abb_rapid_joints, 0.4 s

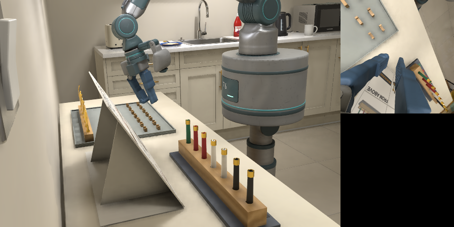R joints -12 46 98 13 50 -37, 522 152 151, -28 12 -95, -59 76 27, 22. Torso joints 275. Base. Camera 785 1216 444, -28 -91 -30, -95 30 -4
MoveAbsJ [-12.2,46.3,98.4,13.5,50.2,-36.5], vmax, fine, tool0;
g_MoveTo 22.2;
Set_torso [275.2];
Set_base [0.0,0.0,0.0];

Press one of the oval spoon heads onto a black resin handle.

MoveAbsJ [-10.2,46.7,96.6,10.4,49.2,-47.3], vmax, fine, tool0;
Set_base [0.2,-0.2,0.0];
